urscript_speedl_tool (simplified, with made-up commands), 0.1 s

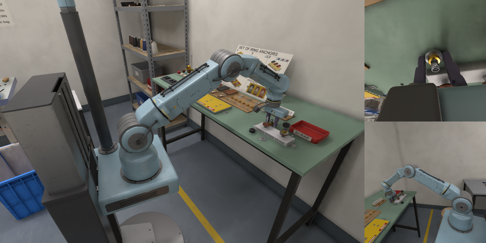R 420 521 845, 0 100 -1, 54 0 -84, 33. Base. Camera 1386, -2 52 86, 100 3 0

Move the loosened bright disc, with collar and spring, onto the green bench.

speedl(in_tool([0.001, -0.001, 0.011, 0.00, 0.00, 0.00]), a=5)
rq_move(104)
set_base([0.000, 0.000, 0.00])
